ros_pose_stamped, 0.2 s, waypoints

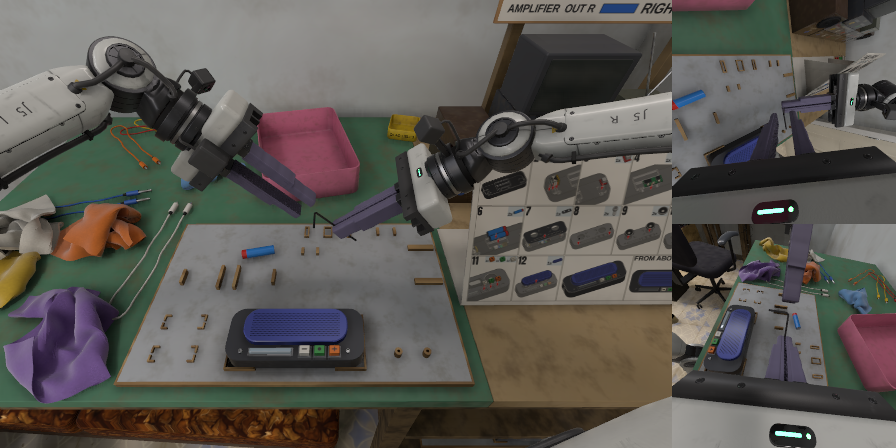R 490 -159 148, 31 71 -63, 93 -37 4, 2. L 510 -98 202, -24 -67 -71, -23 -67 71, 22. Base. Head -19 45. Camera 147 -27 524, 67 -23 -71, -33 -94 0
right_pose: {position: {x: 0.4896, y: -0.1590, z: 0.1478}, orientation: {x: -0.743, y: -0.513, z: -0.364, w: 0.227}}
right_gripper: {position: 0.0020}
left_pose: {position: {x: 0.5102, y: -0.0983, z: 0.2025}, orientation: {x: 0.910, y: -0.156, z: -0.065, w: 0.378}}
left_gripper: {position: 0.0220}
base: {forward: 0.0000, left: 0.0000, turn_left: 0.000}
head: {pan: -0.339, tilt: 0.787}

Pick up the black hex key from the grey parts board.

right_pose: {position: {x: 0.4897, y: -0.1592, z: 0.1478}, orientation: {x: -0.743, y: -0.513, z: -0.364, w: 0.227}}
right_gripper: {position: 0.0000}
left_pose: {position: {x: 0.5055, y: -0.1113, z: 0.1885}, orientation: {x: 0.910, y: -0.156, z: -0.066, w: 0.377}}
